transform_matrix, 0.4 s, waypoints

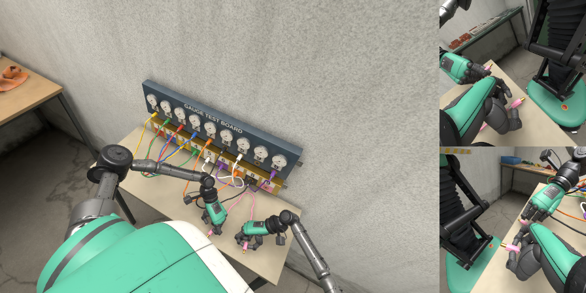R 345 -58 50, -47 -6 -88, -13 99 0, 2, tips 17 35 106, 19 60 107, 7 45 63, -10 43 56, -22 42 51. L 340 104 39, -22 7 -97, 28 96 1, 15, tips 17 -26 107, 17 -68 108, 6 -43 74, -10 -40 66, -22 -39 59. Base. Camera 45 -27 967, 58 26 -77, 50 -86 8
right matrix: -0.872 -0.134 -0.470 0.345 -0.117 0.991 -0.065 -0.058 0.475 -0.001 -0.880 0.050; gripper: 0.002; thumb: 0.017 0.035 0.106; index: 0.019 0.060 0.107; middle: 0.007 0.045 0.063; ring: -0.010 0.043 0.056; little: -0.022 0.042 0.051
left matrix: -0.933 0.285 -0.221 0.340 0.275 0.958 0.075 0.104 0.233 0.009 -0.973 0.039; gripper: 0.015; thumb: 0.017 -0.026 0.107; index: 0.017 -0.068 0.108; middle: 0.006 -0.043 0.074; ring: -0.010 -0.040 0.066; little: -0.022 -0.039 0.059
base: 0.000 0.000 0.000

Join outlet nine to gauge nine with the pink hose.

right matrix: -0.872 -0.134 -0.471 0.345 -0.117 0.991 -0.064 -0.058 0.475 -0.001 -0.880 0.050; gripper: 0.000; thumb: 0.019 0.046 0.100; index: 0.020 0.050 0.102; ring: -0.011 0.042 0.056; little: -0.021 0.042 0.051
left matrix: -0.843 0.316 -0.435 0.336 0.278 0.949 0.151 0.093 0.460 0.006 -0.888 -0.001; index: 0.017 -0.069 0.108; ring: -0.010 -0.041 0.066; little: -0.021 -0.039 0.058
